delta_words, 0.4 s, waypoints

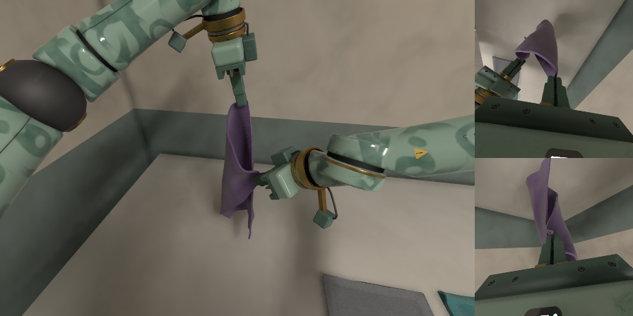R 53 299 333, -50 66 56, -73 2 -68, 3. L 8 147 416, 20 96 18, 4 -20 98, 2. Base. Head 10 36. Camera 1425, 0 59 81, 100 0 0

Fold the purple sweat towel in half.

R right 11 up 20 near 23 tipnear 5 cw 6 tipright 6 close 2 L right 5 down 5 near 2 tipnear 4 ccw 16 tipright 4 close 2 B500500500 E500500
